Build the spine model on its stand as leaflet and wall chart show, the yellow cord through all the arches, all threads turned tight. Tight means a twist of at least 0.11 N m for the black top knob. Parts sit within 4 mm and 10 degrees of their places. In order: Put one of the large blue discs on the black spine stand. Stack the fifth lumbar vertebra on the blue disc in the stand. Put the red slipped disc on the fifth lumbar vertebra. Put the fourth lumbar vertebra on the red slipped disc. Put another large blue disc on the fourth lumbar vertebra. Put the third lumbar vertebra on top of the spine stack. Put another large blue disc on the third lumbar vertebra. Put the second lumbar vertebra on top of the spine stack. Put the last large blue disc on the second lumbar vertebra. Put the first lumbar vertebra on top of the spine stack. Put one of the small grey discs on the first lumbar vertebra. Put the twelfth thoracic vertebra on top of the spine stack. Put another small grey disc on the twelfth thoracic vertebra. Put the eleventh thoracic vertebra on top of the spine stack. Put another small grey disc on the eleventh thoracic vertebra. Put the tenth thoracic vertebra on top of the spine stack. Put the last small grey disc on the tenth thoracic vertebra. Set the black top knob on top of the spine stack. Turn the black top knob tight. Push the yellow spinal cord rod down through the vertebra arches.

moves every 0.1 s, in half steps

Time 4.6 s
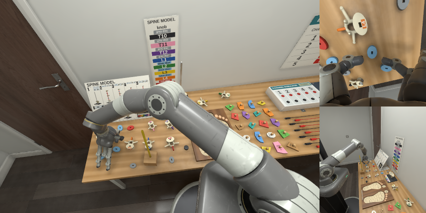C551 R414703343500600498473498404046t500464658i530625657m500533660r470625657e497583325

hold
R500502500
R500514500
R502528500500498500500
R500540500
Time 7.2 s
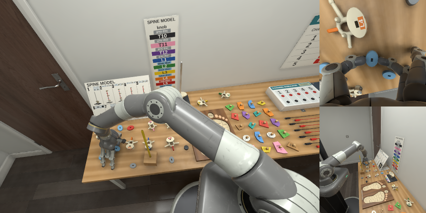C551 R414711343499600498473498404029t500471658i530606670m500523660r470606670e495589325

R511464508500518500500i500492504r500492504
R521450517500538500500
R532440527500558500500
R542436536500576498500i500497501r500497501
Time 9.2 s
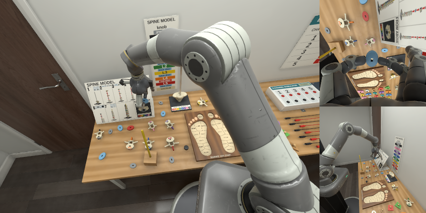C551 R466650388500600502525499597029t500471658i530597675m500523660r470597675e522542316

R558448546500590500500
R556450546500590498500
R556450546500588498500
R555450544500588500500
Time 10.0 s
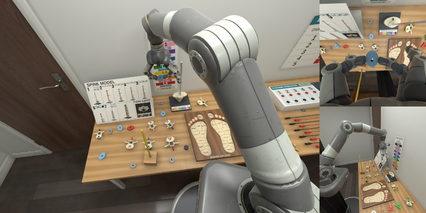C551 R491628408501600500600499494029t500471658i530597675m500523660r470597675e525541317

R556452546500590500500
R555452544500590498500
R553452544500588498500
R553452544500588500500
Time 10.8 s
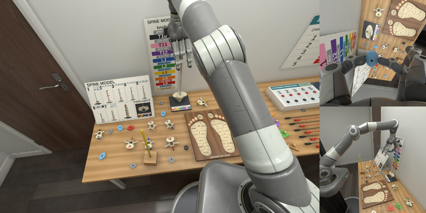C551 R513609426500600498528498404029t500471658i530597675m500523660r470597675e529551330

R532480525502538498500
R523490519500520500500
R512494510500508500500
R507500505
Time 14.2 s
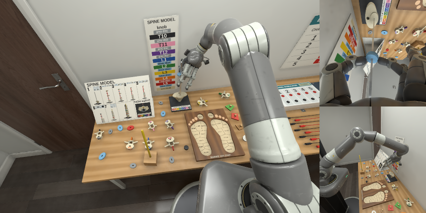C551 R519646430444582497508502400028t500472657i530598675m500523660r470598675e548555340

R496578499498500502500i500499500r500499500
R498594498
R498602498
R498602498
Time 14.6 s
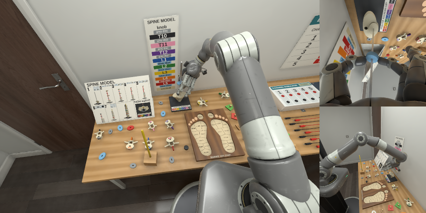C551 R519665430443582496508501400028t500472657i530597675m500523660r470597675e547562345

R498600498
R498598498
R498586498
R498568498
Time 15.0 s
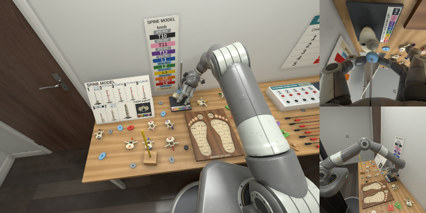C551 R519682430443582496508501400028t500472657i530597675m500523660r470597675e547572351

R498548498
R498532498
R498518498
hold
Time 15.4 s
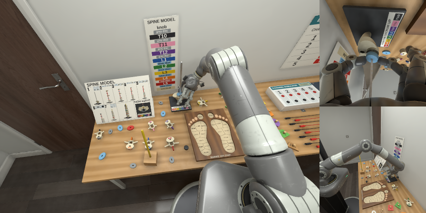C551 R519689430443582496508501400028t500472657i530597675m500523660r470597675e548576352

hold
R498506500t500502500m500496499
Rt500501500m500498500
R498506500t500499500m500501500
Rt500497500m500502500
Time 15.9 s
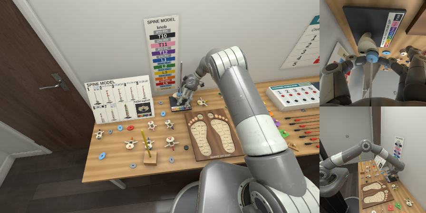C551 R519689431443582496508501400028t500472657i530597675m500524660r470597675e548577352

Rt500496500m500503500
Rt500495500m500504500
Rt500496500i500513493m500508499r500513493
R500500500i500520488m500506500r500520488
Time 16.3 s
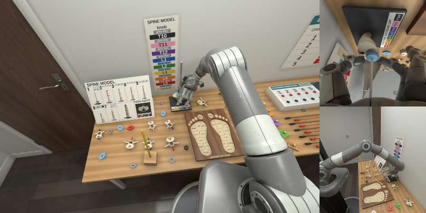C551 R518690431443582496508501400038t500467657i530600674m500528660r470600674e547577352

Rt500498501i500519488m500504500r500519488
Ri500514490r500514490
R502498500t500497502i500509493m500503501r500509493
R514490502t500494507i500506495m500509509r500506495
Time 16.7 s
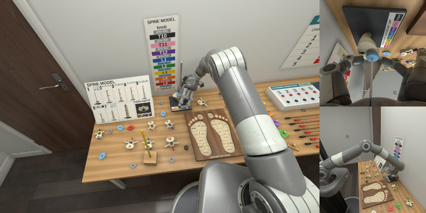C551 R519690431443582496508501400044t500465658i530621660m500532660r470621660e547577352

R530480499500498500500t500493509
R549468491499494496500t500494507i500502498r500502498
R561462475501486492500
R556470443502472486500t500498501e495454479
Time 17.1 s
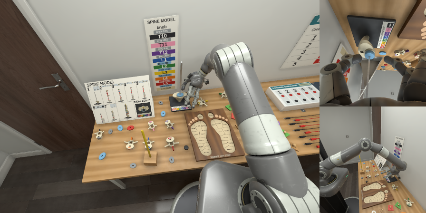C551 R528684428446584494513501401060t500458667i530624657m500541669r470624657e551572351

R539482411503458477500t500497501
R513494385504448473500t500500499
R490504370504442473500
R470510369506434475500
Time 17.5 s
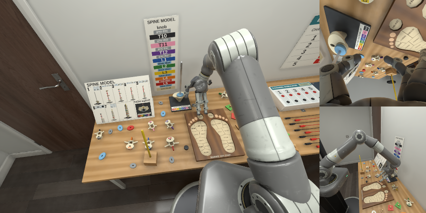C551 R533682405466592482548500412061t500456667i530624657m500541669r470624657e543557341

R451516378509426478500
R434520387511422480500
R425524394515418481500
R420528399518416483500
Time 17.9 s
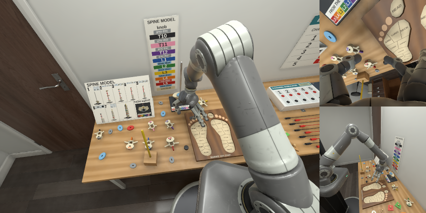C551 R521686380492598480588498452060t500457667i530624657m500541669r470624657e529547326

R419530405520420487500
R424530414519428491500
R434528423517438495500
R446530437516450498500
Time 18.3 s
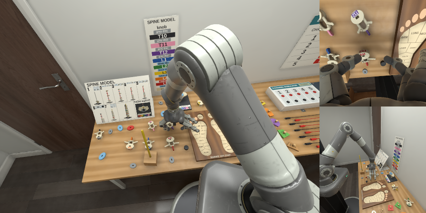C551 R505693361506600494600494505060t500457667i530624657m500541669r470624657e517543312

R461528455512464500500
R476524473506478501500
R490520485502490500500
R497512494
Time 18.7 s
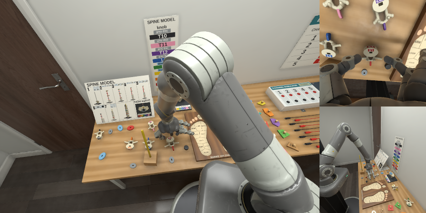C551 R499698355507600501597493524060t500457667i530624657m500541669r470624657e512544308

hold
hold
R500500500
R498514500500498500500
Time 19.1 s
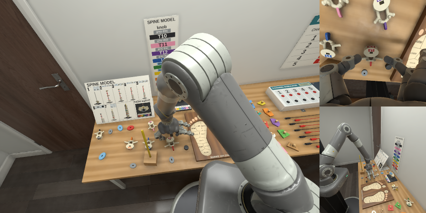C551 R499699354507600501597493524060t500457667i530624657m500541669r470624657e512544308

R498530500
R500542500
R500546498500498502500
R500536498
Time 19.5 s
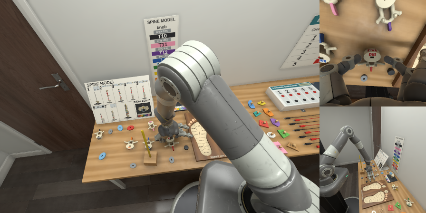C551 R498708354507600501596493526060t500457667i530624657m500541669r470624657e509550313

R500522500502500500500
R500510500
hold
hold
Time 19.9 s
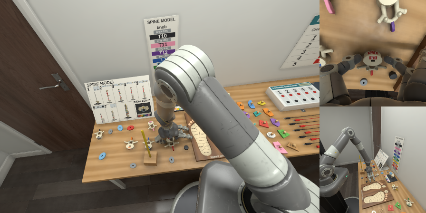C551 R498711354507600502596493526060t500458666i530624657m500541669r470624657e508552314

R500506500t500502498m500495494
R500510500t500512491m500488491
R502514500t500511492m500488492
R502512500t500509494m500490496
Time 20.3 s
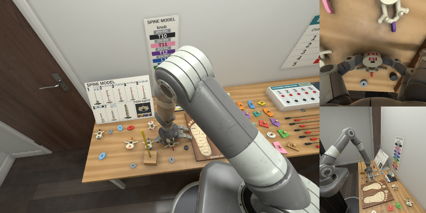C551 R498712354507600502596493526047t500464661i530624657m500534662r470624657e507553315

R502506500t500499504i500499501m500499501r500499501
Rt500498506i500495504m500495500r500495504
Rt500501505i500493506m500491498r500493506
Ri500492506r500493506
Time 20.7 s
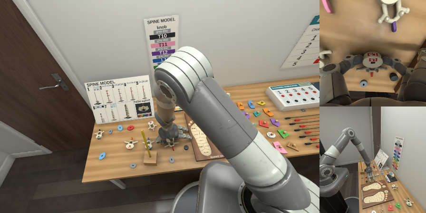C551 R498712354507600502596493526048t500463662i530622659m500534663r470623658e507553315

Rt500505499i500492506m500490494r500492506
R502506502t500505497i500492506r500492506
R503494504500496500500i500492505r500492506
R505476507500490500500i500492505r500492505
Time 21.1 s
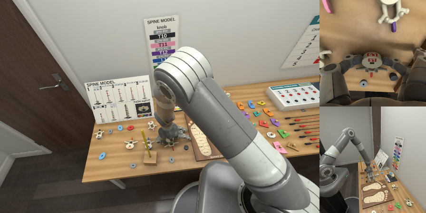C551 R498712354507600502596492526046t500463662i530612666m500532660r470616664e507553314

R507450517500478502500t500506498i500492505m500493497r500492505
R509426531500462502500i500492505r500492505
R513404543500446500500i500492504r500492504
R516392552500434500500i500491504m500493498r500493504
